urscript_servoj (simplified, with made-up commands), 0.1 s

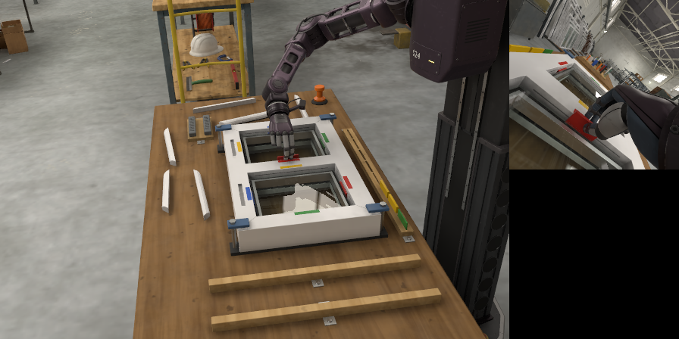R joints 53 54 -82 94 127 -31 -75, 463 -105 926, 11 34 -93, 25 90 36, 5, tips 12 27 105, 20 44 105, 5 44 105, -9 36 47, -18 35 43. Torso joints 768. Base. Camera 992 1083 1675, -29 -80 -52, -93 37 -5
servoj([0.9300, 0.9417, -1.4323, 1.6335, 2.2122, -0.5333, -1.3143])
rq_move(240)
set_thumb([0.012, 0.027, 0.105])
set_index([0.020, 0.044, 0.105])
set_middle([0.005, 0.044, 0.105])
set_ring([-0.009, 0.036, 0.047])
set_little([-0.018, 0.035, 0.043])
set_torso([0.768])
set_base([0.000, 0.000, 0.0000])

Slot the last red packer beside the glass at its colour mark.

servoj([0.9289, 0.9242, -1.4349, 1.6260, 2.2067, -0.5253, -1.3115])
rq_move(237)
set_thumb([0.013, 0.030, 0.104])
set_index([0.020, 0.047, 0.105])
set_middle([0.005, 0.047, 0.105])
set_ring([-0.009, 0.035, 0.047])
set_little([-0.018, 0.034, 0.043])
set_base([0.000, 0.000, 0.0004])
